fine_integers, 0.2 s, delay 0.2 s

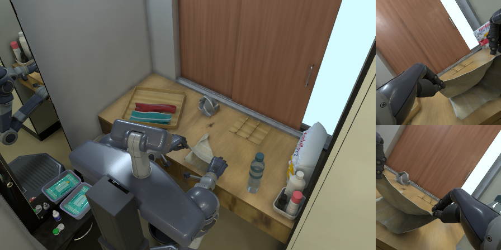R 477 -38 910, 64 18 -74, 75 7 66, 0, tips 15 43 125, 25 49 125, 5 52 126, -13 47 122, -28 49 110. L 475 159 912, 64 -20 -74, -74 10 -66, 0, tips 14 -49 123, 25 -45 124, 3 -51 127, -12 -46 120, -28 -49 109. Base. Camera -418 -543 2235, 55 42 -72, 60 -80 -1
47656,-3759,90970,17135,19734,8356,0,1465,4295,12455,2484,4895,12528,475,5240,12627,-1275,4734,12164,-2805,4924,10966,47476,15944,91158,-16781,20106,-8421,0,1439,-4857,12313,2482,-4454,12377,343,-5079,12661,-1223,-4612,12047,-2757,-4912,10870,0,0,0

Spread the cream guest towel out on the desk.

50602,-3800,96410,17196,19924,8273,0,1761,6999,11243,1893,3418,11890,497,4300,12176,-1275,4728,12165,-2797,4920,10966,50549,15931,96667,-16867,20211,-8322,0,1758,-6831,11373,2004,-3629,11998,469,-4062,12146,-1143,-4548,12047,-2764,-4960,10917,2,-7,-6
